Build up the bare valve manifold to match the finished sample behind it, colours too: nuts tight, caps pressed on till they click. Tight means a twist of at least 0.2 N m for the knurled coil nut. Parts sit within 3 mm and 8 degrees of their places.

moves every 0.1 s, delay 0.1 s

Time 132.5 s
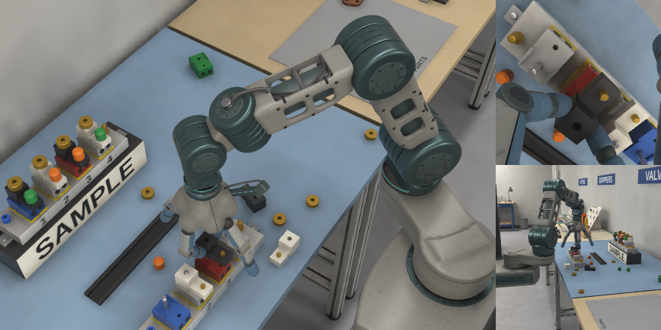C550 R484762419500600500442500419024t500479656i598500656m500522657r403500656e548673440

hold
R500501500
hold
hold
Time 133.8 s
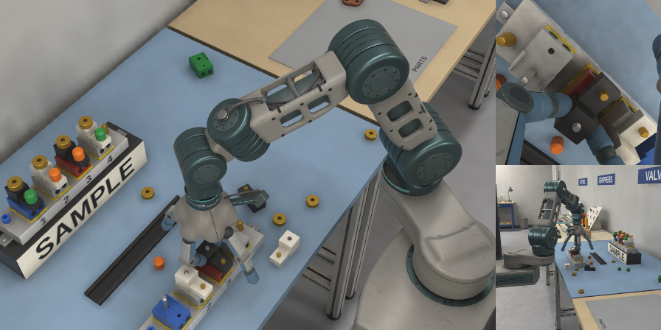C550 R484769419500600500442500419024t500479656i598500656m500522657r403500656e546674440

Rt500503499m500494498
Rt500499500i501500500m500501500
Rt500497499i501500500m500503500
Rm500503500
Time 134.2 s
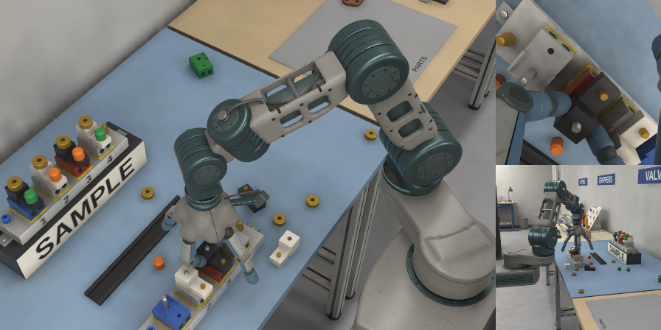C550 R484769419500600500442500419027t500477657i598500656m500523658r403500656e546674440

R500501500
Ri503500498m500502500r497500498
Rt500499501i513500492m500502500r486500493
Ri518500489r482500489
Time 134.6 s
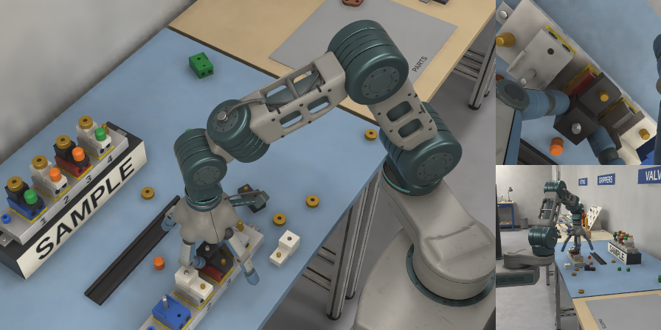C550 R484769419500600500442500419032t500475656i600500655m500526657r401500655e546674440

Rt500499501
Rt500499501i513500490r488500491
R501497500i509500493r490500492
R501482501
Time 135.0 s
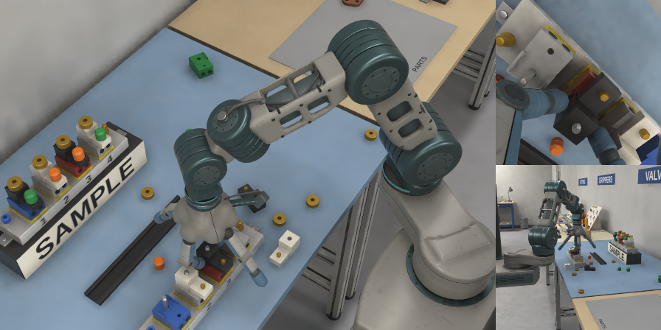C550 R484769419500600500442500419034t500473658i618500643m500527658r383500644e546674440

R505469502500503500500t500497500i504500496m500503500r495500496
R520474508500517500500
R534489514500532500500
R539503516500542500500r499500499
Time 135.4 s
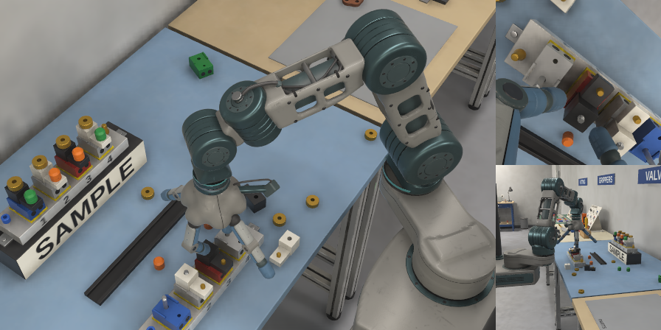C550 R489760421500600500429500430039t500471658i623500639m500529658r376500639e552671442

R536512514500546499500
R533516513499548499500
R533516513499548500500
R535516514500548500500
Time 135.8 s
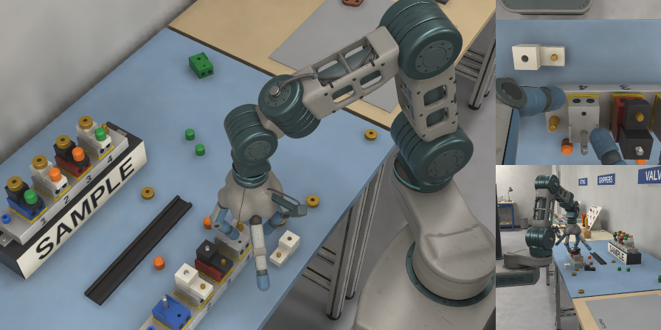C550 R505765427500600500400500491040t500470658i624500638m500530658r376500638e565668446

R534517514500546499500
R531519513500539499500e521501504
R526519511500529500500
R516512506499516500500
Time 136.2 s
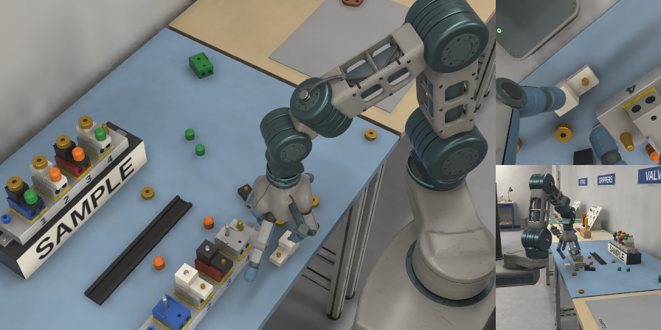C550 R519772433500600501414500552040t500470658i624500638m500530658r376500638e575667449

hold
hold
hold
R501507500
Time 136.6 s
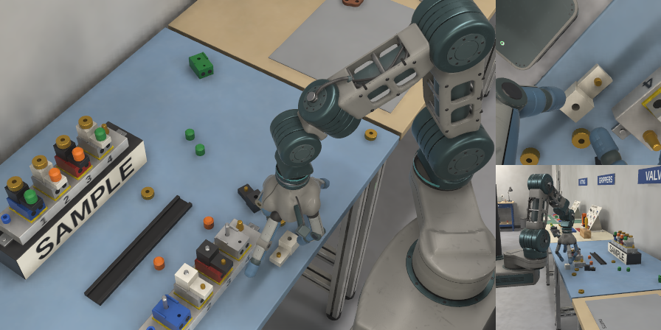C550 R521774434500600500419500559040t500470658i624500638m500530658r376500638e578667449

R501514500
R501517500
R500516500
R500513500
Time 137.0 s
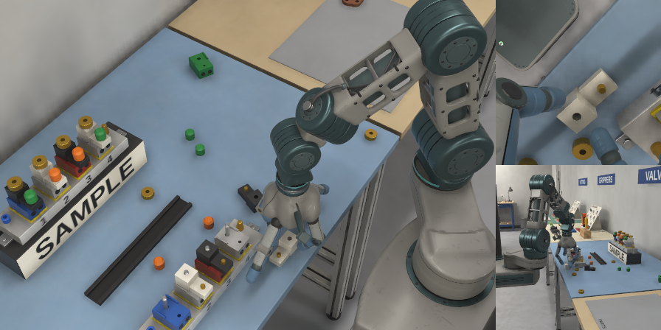C550 R522780434500600500419500559040t500470658i624500638m500530658r376500638e575668448

R500508500
hold
hold
R500500500
Rt500513500m500488500
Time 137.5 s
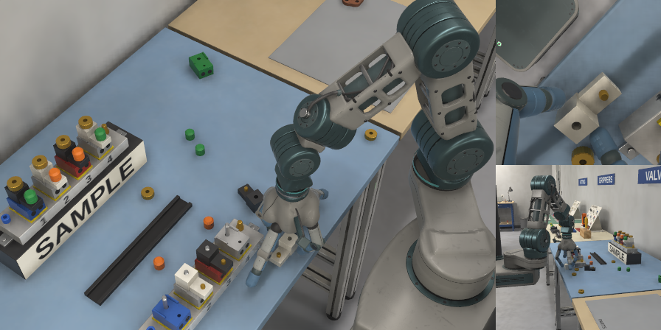C550 R522783434500600500419500559040t500470658i624500638m500530658r376500638e572669448

hold
Rt500509500m500491500
Rt500503497m500494496r501500501
Rt500508494i497500503m500485491r504500504
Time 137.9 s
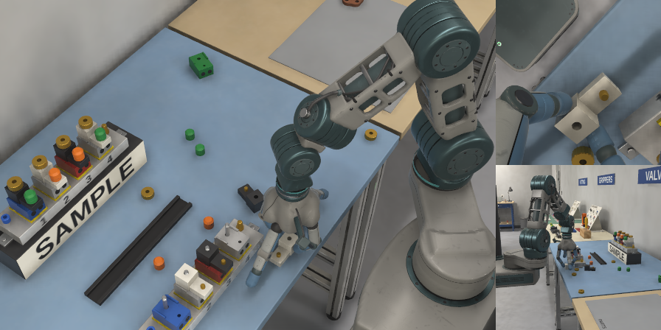C550 R522783434500600500419500559026t500478659i624500638m500524659r376500638e572668448

Rt500513491i493500506m500478487r507500506
Rt500513493i493500506m500480489r507500506
Rt500513494i493500506m500480490r507500506
Ri493500505r507500505
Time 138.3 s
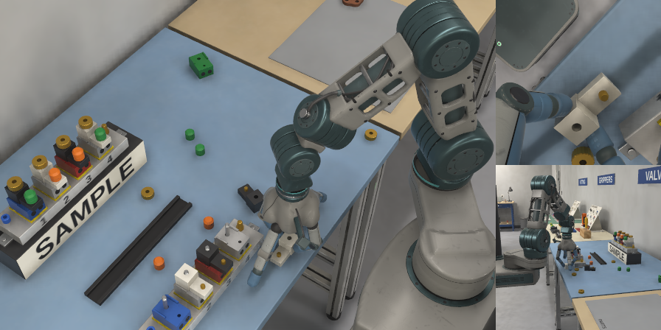C550 R522783434500600500419500559024t500479656i618500644m500522657r382500644e572669448

Ri493500505r507500505
Ri493500505r507500505
R497494500500497500500i493500505r507500505
R492484500500490500500
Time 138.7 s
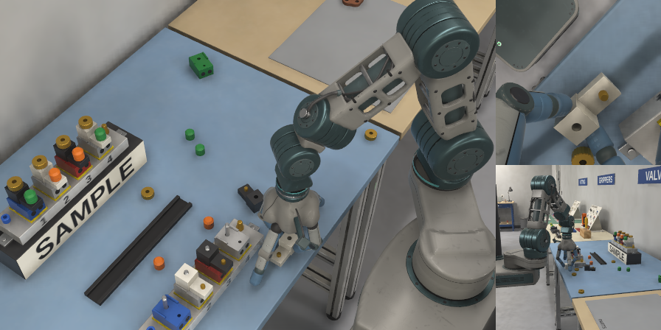C550 R522783434500600500419500558024t500479656i610500649m500522657r390500650e572669448

R485476499500479500500i498500501r502500501
R480472498500466500500i502500499r498500499
R476472498500457500500
R476475498501455500500
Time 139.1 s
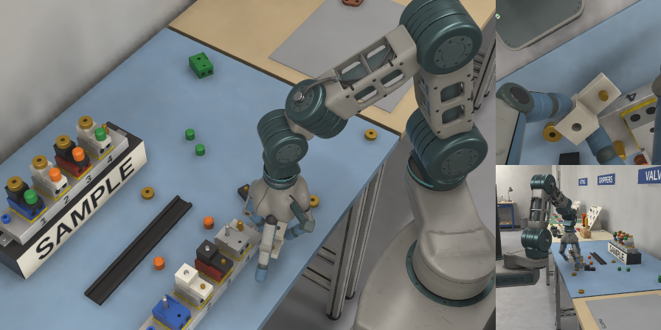C550 R515773433500600499403500523024t500479656i607500651m500522657r393500651e573667449

R476476498501455500500
R477477498500454500500
R476476498500454500500
R474475498500455500500
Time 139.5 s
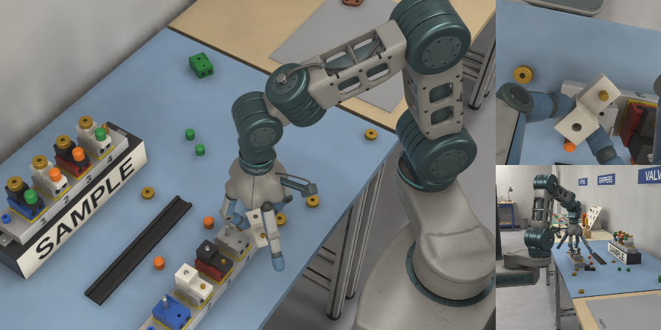C550 R505762433500600500410500457024t500479656i609500651m500522657r392500651e569667448

R473481498500462500500
R475493498501474500500
R482502499501485500500
R492504499
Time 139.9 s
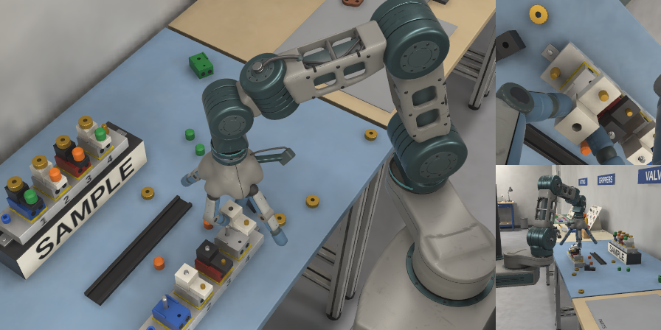C550 R494756432501600500441500419024t500479656i609500651m500522657r392500651e561668447

R498504500
R501503500
hold
R500500500500500501500
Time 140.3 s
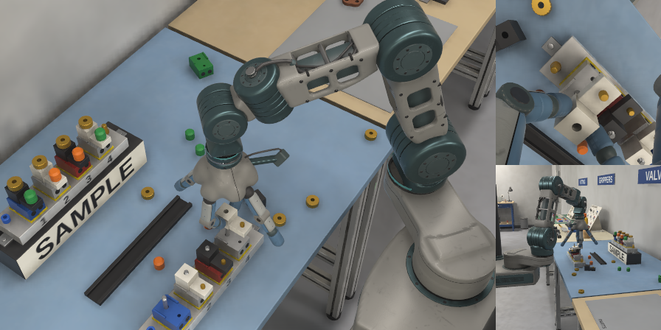C550 R493758432501600500443501418024t500479656i609500651m500522657r392500651e559669446

hold
hold
R501502500
R502504500m500479489
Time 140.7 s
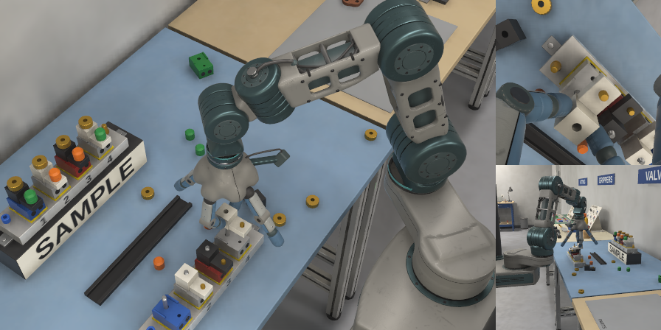C550 R492758432500600500443500418024t500479656i609500651m500522657r392500651e559669446

R501505500
R500504500
R500503500
R500503500
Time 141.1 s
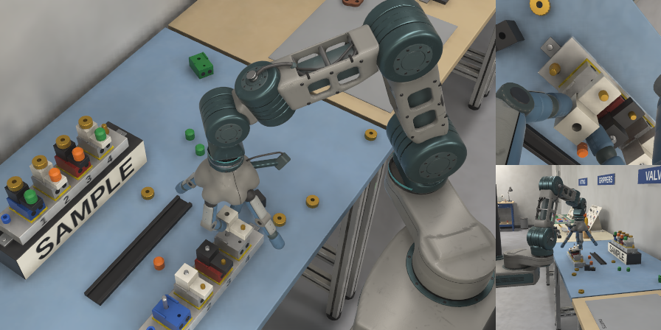C550 R493760432500600500443500418024t500479656i609500651m500522657r392500651e559669446

R500504500
R500504500
R501504500
R501504500
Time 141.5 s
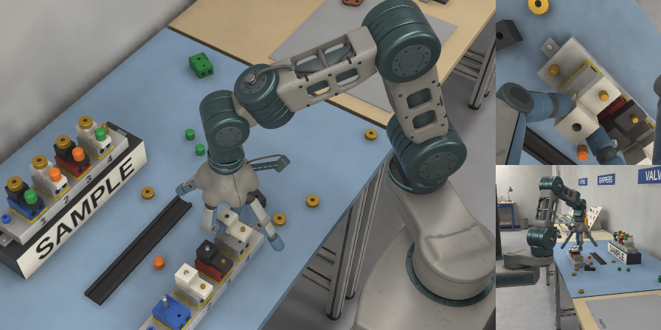C550 R493762432500600500443500418024t500479656i609500651m500522657r392500651e558669446

R500503500
hold
hold
R499501501
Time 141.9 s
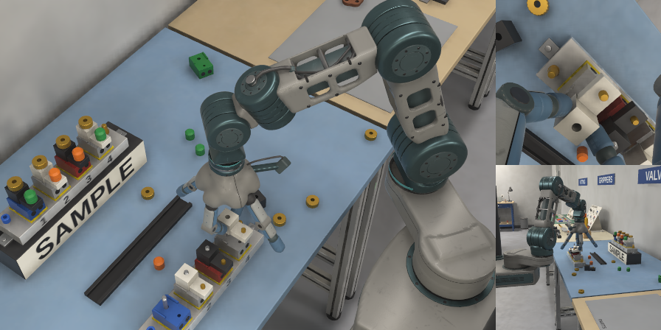C550 R493762432500600500443500418024t500479656i609500651m500522657r392500651e558669446

R499500501
R499500500
R499500499
hold
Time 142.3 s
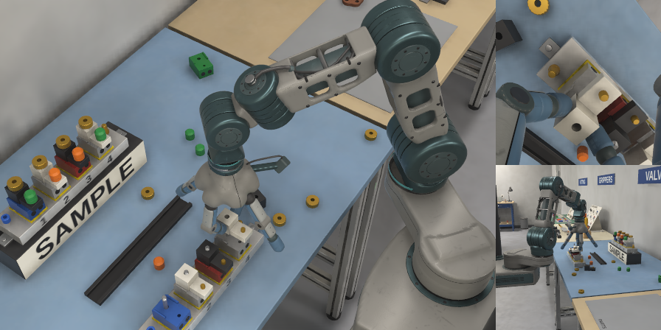C550 R493762432500600500443500418024t500479657i609500651m500522657r392500651e558669446

R500500499
R501500500
R502500500
R501500501
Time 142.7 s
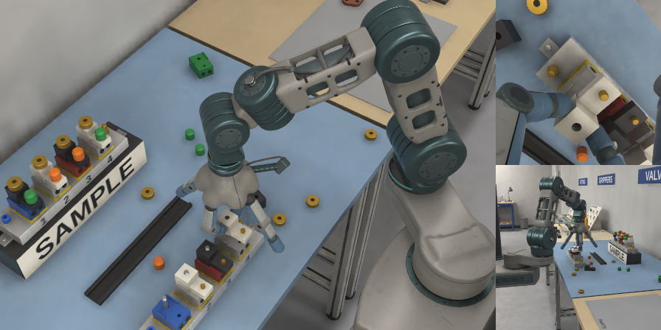C550 R493762432500600500443500418024t500479657i609500651m500522657r392500651e558669446

hold
hold
R499500501
hold
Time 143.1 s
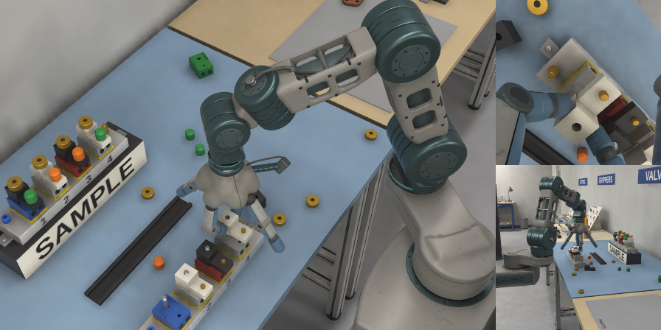C550 R493762432500600500443500418024t500479657i609500651m500522657r392500651e558669446

hold
R500500500
R500501500
hold
hold
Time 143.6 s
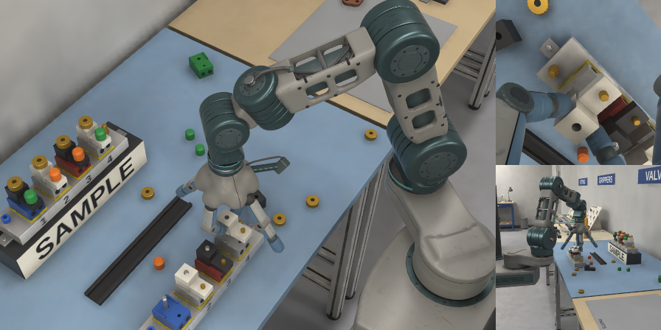C550 R493763432500600500443500418024t500479657i609500651m500522657r392500651e558669446

hold
R500505500
R500509500
R500512500
R500512500
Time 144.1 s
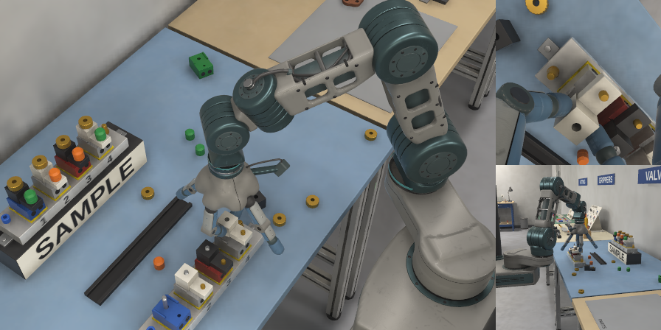C550 R493765432500600500443500418024t500479657i609500651m500522657r392500651e557670446

R501509500
R500506500
R500503500
Rt500509496m500484492
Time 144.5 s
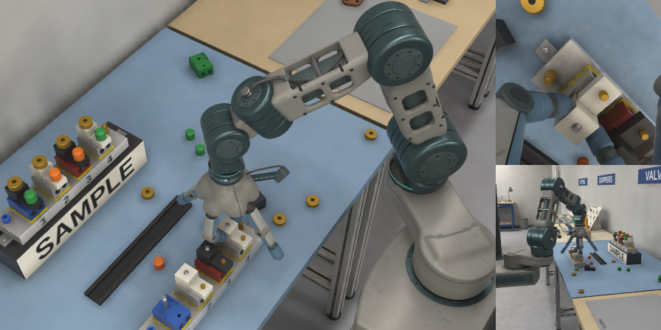C550 R493769432500600500443500418024t500479657i609500651m500522657r392500651e556670446

Rt500503499m500494498
Rt500499500m500501500
Rt500497500m500503500
hold
hold
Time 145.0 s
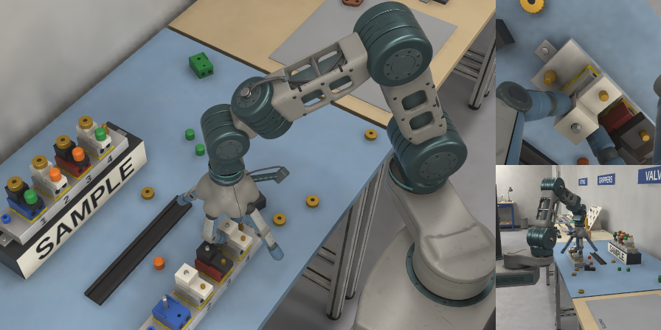C550 R493769432500600500443500418029t500476657i609500651m500524657r392500651e556670446

Rm500501500
Rt500499500i506500496m500501500r494500496
Rt500498500i507500495m500502500r493500495
hold
Ri506500495r494500495
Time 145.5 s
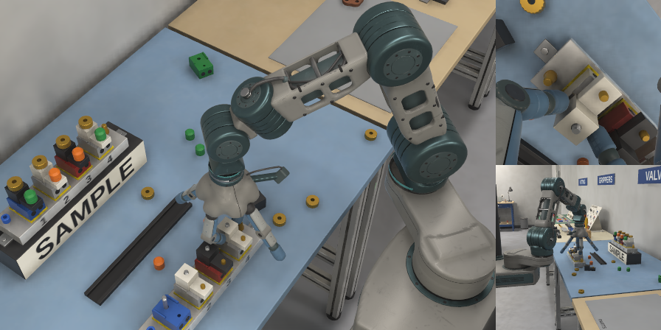C550 R493769432500600500443500418033t500474657i613500647m500526657r387500647e555670445

R500498500t500499501i506500495r494500495
R500486501i506500495m500501501r494500495
R501474503500501500500t500497501i506500494m500503501r493500494
R507475516500503500500t500498500
